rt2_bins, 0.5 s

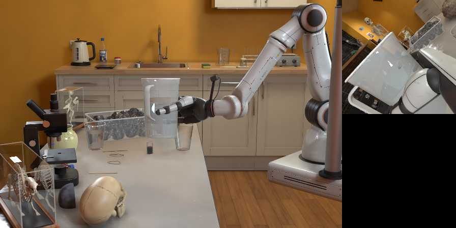R 517 436 263, 50 86 -11, 86 -51 -9, 131, tips 17 -6 177, 28 153 171, 3 139 178, -18 143 173, -40 146 146. Camera -760 1622 604, 70 -69 -20, -70 -71 0

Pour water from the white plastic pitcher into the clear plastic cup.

0 194 76 131 145 135 103 37 128 128 128 128 128 128 128 128 128 128 126 128 128 131 125
